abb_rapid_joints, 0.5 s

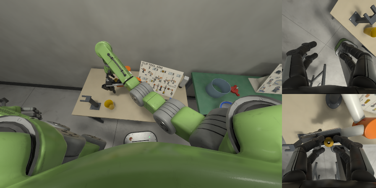R joints -37 44 15 52 59 -146 -164, 543 152 1081, 0 0 -100, -18 -98 0, 23, tips 19 -20 147, 18 20 146, -18 20 147, -18 -20 146. L joints 66 -2 79 41 106 163 156, 266 616 1119, 1 0 -100, 44 -90 0, 65, tips 18 40 146, 18 -40 146, -18 -40 146, -18 40 146. Torso joints 842. Base. Camera 96 -2 1668, 45 -4 -89, -9 -100 0
T_ROB_R: MoveAbsJ [-37.0,44.3,15.3,52.4,58.9,-146.4,-164.0], vmax, fine, tool0;
T_ROB_R: g_MoveTo 23.1;
T_ROB_R: Set_thumb [18.7,-19.5,146.6];
T_ROB_R: Set_index [18.4,19.6,146.4];
T_ROB_R: Set_middle [-18.4,19.6,146.6];
T_ROB_R: Set_ring [-18.4,-20.2,146.3];
T_ROB_L: MoveAbsJ [66.2,-1.6,79.1,40.9,106.4,163.5,156.4], vmax, fine, tool0;
T_ROB_L: g_MoveTo 64.8;
T_ROB_L: Set_thumb [18.4,40.3,146.2];
T_ROB_L: Set_index [18.4,-40.5,146.3];
T_ROB_L: Set_middle [-18.4,-40.4,146.2];
T_ROB_L: Set_ring [-18.4,40.1,146.5];
Set_torso [841.8];
Set_base [0.0,0.0,0.0];

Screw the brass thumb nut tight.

T_ROB_R: MoveAbsJ [-37.1,44.3,13.1,53.0,56.2,-142.9,-166.3], vmax, fine, tool0;
T_ROB_R: g_MoveTo 14.1;
T_ROB_R: Set_thumb [18.7,-14.5,146.6];
T_ROB_R: Set_index [18.4,15.6,146.4];
T_ROB_R: Set_middle [-18.4,14.6,146.6];
T_ROB_R: Set_ring [-18.4,-16.1,146.3];
T_ROB_L: g_MoveTo 65.3;
T_ROB_L: Set_thumb [18.4,40.7,146.2];
T_ROB_L: Set_index [18.4,-40.7,146.3];
T_ROB_L: Set_middle [-18.4,-41.3,146.2];
T_ROB_L: Set_ring [-18.4,40.8,146.5];
Set_base [0.1,-0.1,0.0];
